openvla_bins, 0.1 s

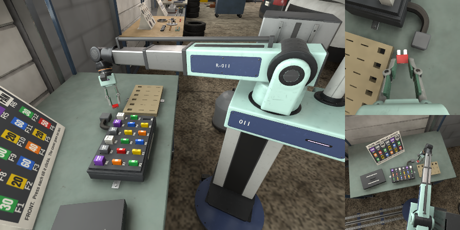R -286 -64 866, 21 95 22, -96 24 -16, 28. Base. Camera 537, 0 -79 -62

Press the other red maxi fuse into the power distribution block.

135 127 120 127 165 135 65 128 128 128
